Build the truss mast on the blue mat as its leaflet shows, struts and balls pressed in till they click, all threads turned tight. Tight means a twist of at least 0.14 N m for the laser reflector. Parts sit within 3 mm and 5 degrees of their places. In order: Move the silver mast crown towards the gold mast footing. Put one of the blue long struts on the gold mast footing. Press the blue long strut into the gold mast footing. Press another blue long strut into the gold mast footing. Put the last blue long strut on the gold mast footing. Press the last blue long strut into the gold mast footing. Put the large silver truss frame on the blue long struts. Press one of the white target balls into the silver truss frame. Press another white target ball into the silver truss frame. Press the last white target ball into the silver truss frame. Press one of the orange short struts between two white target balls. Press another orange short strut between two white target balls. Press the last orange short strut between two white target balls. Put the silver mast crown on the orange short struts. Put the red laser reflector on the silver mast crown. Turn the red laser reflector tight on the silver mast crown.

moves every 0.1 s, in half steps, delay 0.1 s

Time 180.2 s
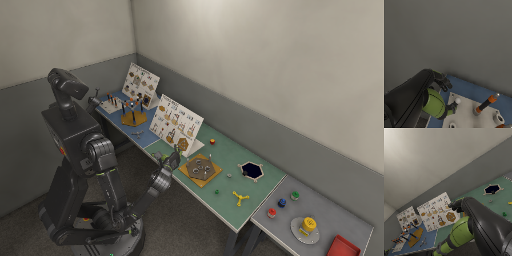C538 R477690444453530583587500549096t515488623i521606624m504606625r487607622l472604602e434737385 L311767669519563575597501476035t515478624i524428625m506428626r490460566l478461559e315747552

hold
L502500500
L504500498
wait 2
L500498500
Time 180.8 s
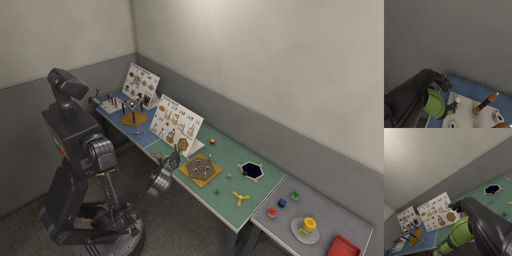C538 R477690444453530583587500549096t515488623i521606624m504606625r487607622l472604602e434737385 L312767669519563575597501476035t515478624i524428625m506428626r490460566l478461559e315747552

hold
L500502504
L503510514
L506516523
L506520527
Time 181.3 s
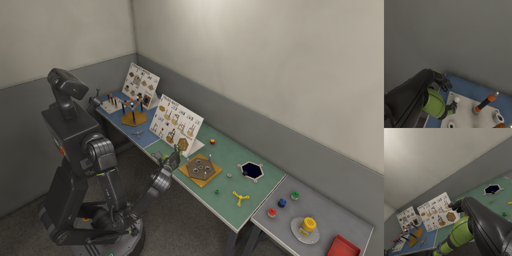C538 R477690444453530583587500549096t515488623i521606624m504606625r487607622l472604602e434737385 L313769672519563575597501476035t515478624i524428625m506428626r490460566l478461559e317746554

L506520527
L506520527
L506516525500498500500
L503510512
